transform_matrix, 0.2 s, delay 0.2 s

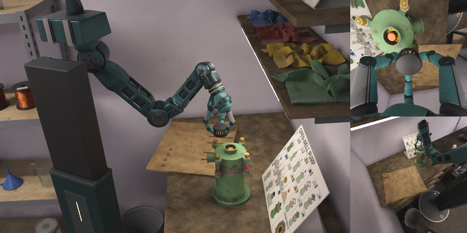R 244 -440 292, 0 1 -100, 30 95 1, 52, tips 0 -34 151, 30 17 151, -30 17 151. Base. Camera -928 -946 1041, 75 46 -47, 48 -87 -8
matrix: -0.955 0.297 0.005 0.244 0.297 0.955 0.009 -0.440 -0.002 0.010 -1.000 0.292; gripper: 0.052; thumb: 0.000 -0.034 0.151; index: 0.030 0.017 0.151; middle: -0.030 0.017 0.151
base: 0.000 0.000 0.000

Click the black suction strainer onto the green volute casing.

matrix: -0.933 0.361 0.002 0.209 0.361 0.933 0.001 -0.494 -0.001 0.002 -1.000 0.292; gripper: 0.038; thumb: 0.000 0.003 0.131; index: -0.015 -0.009 0.118; middle: 0.015 -0.009 0.118
